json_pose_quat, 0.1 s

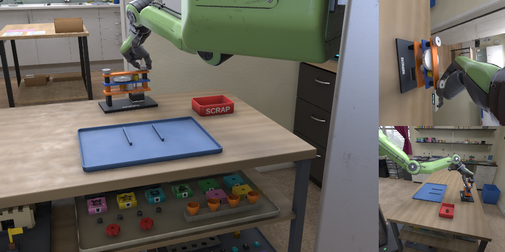R 646 -497 986, -8 -59 -81, 99 2 -12, 9, tips 15 31 124, 15 67 125, 6 43 70, -10 40 62. Base. Camera -135 445 1245, 51 -78 -36, -84 -54 -1
{"arm": {"position": [0.646, -0.497, 0.986], "rotation": [0.180, 0.653, 0.691, -0.254], "gripper": 0.009, "thumb": [0.015, 0.031, 0.124], "index": [0.015, 0.067, 0.125], "middle": [0.006, 0.043, 0.070], "ring": [-0.010, 0.040, 0.062]}, "base": [0.000, 0.000, 0.000]}

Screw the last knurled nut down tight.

{"arm": {"position": [0.646, -0.498, 0.987], "rotation": [0.084, 0.764, 0.609, -0.196], "gripper": 0.000, "thumb": [0.016, 0.043, 0.121], "index": [0.017, 0.052, 0.121], "middle": [0.006, 0.043, 0.068], "ring": [-0.010, 0.040, 0.060]}}
